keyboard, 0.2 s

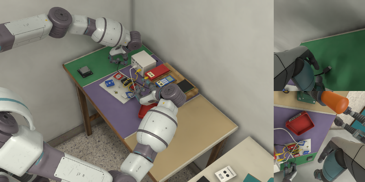R 27 1022 985, -39 6 92, -59 75 -30, 12, tips 21 35 153, 23 81 155, 9 54 93. L -107 1220 1354, 2 100 -3, 96 -3 -27, 10, tips 24 -37 134, 26 -80 136, 9 -54 93. Base. Camera 1234, 1 74 68, 100 -1 0

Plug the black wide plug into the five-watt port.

L> d1 w1 k1 q7 l1 z6 thumb 0 2 0 middle -1 0 0
